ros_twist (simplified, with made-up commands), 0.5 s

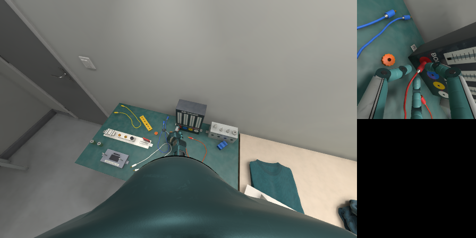R 539 -31 854, 76 -28 -59, -3 -91 41, 31, tips 0 -21 152, 26 15 152, -18 10 152. Base. Camera 101 -5 1695, 55 -4 -83, -7 -100 0

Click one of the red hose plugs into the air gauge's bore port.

twist: {linear: {x: 0.000, y: -0.002, z: 0.005}, angular: {x: 0.00, y: 0.00, z: 0.00}}
gripper: {position: 0.018}
thumb: {thumb_x: 0.000, thumb_y: 0.015, thumb_z: 0.000}
index: {index_x: -0.008, index_y: -0.005, index_z: 0.000}
middle: {middle_x: 0.012, middle_y: -0.006, middle_z: 0.001}
cmd_vel: {linear: {x: 0.000, y: 0.000}, angular: {z: 0.000}}
